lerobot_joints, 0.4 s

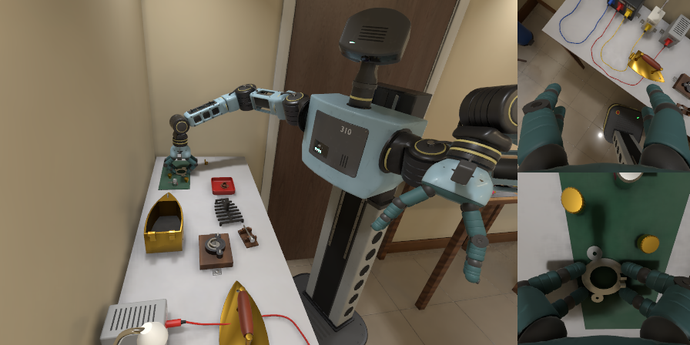R joints 66 85 -86 83 90 -70 18, 403 -546 2, 0 0 -100, 94 -35 0, 40, tips 19 -28 113, 19 28 112, -19 28 113, -19 -28 113. L joints 70 120 -32 139 -68 87 -46, 316 375 318, 42 9 -90, 27 -96 3, 112, tips 19 66 131, 19 -66 131, -19 -66 131, -19 66 131. Torso joints 660. Base. Camera 720 496 583, -51 -73 -46, -84 53 10
{"right_j1.pos": 65.9, "right_j2.pos": 85.1, "right_j3.pos": -86.3, "right_j4.pos": 83.1, "right_j5.pos": 90.4, "right_j6.pos": -69.5, "right_j7.pos": 18.2, "right_grip.pos": 36, "right_thumb_x.pos": 18.6, "right_thumb_y.pos": -28.1, "right_thumb_z.pos": 112.7, "right_index_x.pos": 18.6, "right_index_y.pos": 27.9, "right_index_z.pos": 112.4, "right_middle_x.pos": -18.6, "right_middle_y.pos": 27.9, "right_middle_z.pos": 112.6, "right_ring_x.pos": -18.6, "right_ring_y.pos": -28.0, "right_ring_z.pos": 112.5, "left_j1.pos": 69.6, "left_j2.pos": 120.3, "left_j3.pos": -32.1, "left_j4.pos": 139.2, "left_j5.pos": -68.3, "left_j6.pos": 86.6, "left_j7.pos": -46.1, "left_grip.pos": 100, "left_thumb_x.pos": 18.6, "left_thumb_y.pos": 66.1, "left_thumb_z.pos": 131.0, "left_index_x.pos": 18.6, "left_index_y.pos": -66.1, "left_index_z.pos": 131.0, "left_middle_x.pos": -18.6, "left_middle_y.pos": -66.1, "left_middle_z.pos": 131.0, "left_ring_x.pos": -18.6, "left_ring_y.pos": 66.1, "left_ring_z.pos": 131.0, "t1.pos": 659.7, "forward.pos": 0.0, "left.pos": 0.0, "turn_left.pos": 0.0}

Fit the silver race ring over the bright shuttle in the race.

{"right_j1.pos": 65.8, "right_j2.pos": 84.9, "right_j3.pos": -86.4, "right_j4.pos": 83.0, "right_j5.pos": 90.3, "right_j6.pos": -69.2, "right_j7.pos": 18.2, "right_grip.pos": 18, "right_thumb_x.pos": 18.6, "right_thumb_y.pos": -18.8, "right_thumb_z.pos": 106.8, "right_index_x.pos": 18.6, "right_index_y.pos": 14.6, "right_index_z.pos": 104.8, "right_middle_x.pos": -18.6, "right_middle_y.pos": 14.0, "right_middle_z.pos": 105.2, "right_ring_x.pos": -18.6, "right_ring_y.pos": -14.2, "right_ring_z.pos": 105.1, "left_j1.pos": 69.6, "left_j2.pos": 120.2, "left_j3.pos": -32.1, "left_j4.pos": 139.2, "left_j5.pos": -68.3, "left_j6.pos": 86.6, "left_j7.pos": -46.1, "left_grip.pos": 100, "left_thumb_x.pos": 18.6, "left_thumb_y.pos": 66.1, "left_thumb_z.pos": 131.0, "left_index_x.pos": 18.6, "left_index_y.pos": -66.2, "left_index_z.pos": 131.0, "left_middle_x.pos": -18.6, "left_middle_y.pos": -66.2, "left_middle_z.pos": 131.0, "left_ring_x.pos": -18.6, "left_ring_y.pos": 66.2, "left_ring_z.pos": 131.0, "t1.pos": 659.7, "forward.pos": 0.0, "left.pos": 0.0, "turn_left.pos": 0.0}
